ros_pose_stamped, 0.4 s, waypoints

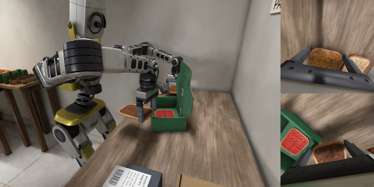R 365 -35 118, 0 -1 -100, -12 -99 1, 105. L 371 437 46, 0 0 -100, -100 -4 0, 104. Base. Camera 607 -590 465, -41 83 -38, 90 43 -3
right_pose: {position: {x: 0.3654, y: -0.0354, z: 0.1175}, orientation: {x: 0.998, y: -0.058, z: -0.002, w: 0.004}}
right_gripper: {position: 0.1048}
left_pose: {position: {x: 0.3713, y: 0.4369, z: 0.0460}, orientation: {x: -0.723, y: 0.691, z: -0.003, w: 0.000}}
left_gripper: {position: 0.1041}
base: {forward: 0.0000, left: 0.0000, turn_left: 0.000}

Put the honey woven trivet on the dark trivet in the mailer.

right_pose: {position: {x: 0.3875, y: 0.0174, z: 0.1174}, orientation: {x: 0.957, y: -0.290, z: -0.001, w: 0.000}}
right_gripper: {position: 0.0950}
left_pose: {position: {x: 0.3710, y: 0.4365, z: 0.0623}, orientation: {x: -0.723, y: 0.691, z: 0.001, w: -0.001}}
left_gripper: {position: 0.0942}
